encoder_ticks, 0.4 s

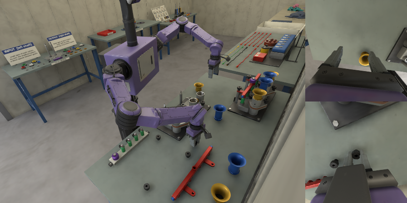R joints 82 48 75 99 -74 -84 -78, 496 -211 29, 0 0 -100, 43 90 0, 25. L joints 135 67 31 107 77 83 -11, 468 380 141, 0 0 -100, -27 -96 0, 78. Torso joints 814. Base. Camera 634 -841 781, -41 70 -59, 89 44 -10
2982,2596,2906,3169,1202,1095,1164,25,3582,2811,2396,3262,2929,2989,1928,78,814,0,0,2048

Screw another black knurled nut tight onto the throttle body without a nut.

3056,2612,2941,3280,1287,984,956,0,3586,2812,2395,3262,2929,2993,1926,78,812,0,0,2048
